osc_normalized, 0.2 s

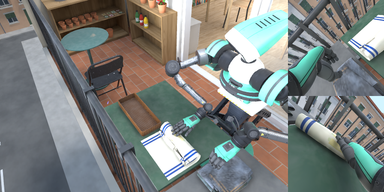R 436 -28 6, 45 1 -89, 89 0 45, 30, tips 56 104 74, 27 145 95, 5 154 102, -18 146 96, -39 121 88. L 484 259 164, 8 -2 -100, -98 18 -9, 35, tips 15 -22 125, 21 -71 125, 4 -72 126, -12 -72 122, -27 -74 109. Base. Camera 996 567 1093, -33 -66 -68, -85 51 -8

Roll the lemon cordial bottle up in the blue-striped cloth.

[0.118, 0.000, -0.004, 0.000, 0.000, 0.000, 0.39, 0.000, 0.000, 0.000, 0.000, 0.000, 0.000, 0.000, 0.000, 0.000, 0.000, -0.006, 0.003, 0.000, 0.000, 0.000, 0.000, 0.000, 0.000, 0.000, 0.000, 0.000, 0.27, 0.000, 0.000, 0.000, 0.000, 0.000, 0.000, 0.000, 0.000, 0.000, 0.000, 0.000, 0.000, 0.000, 0.000, 0.000, 0.000, 0.000, 0.000]
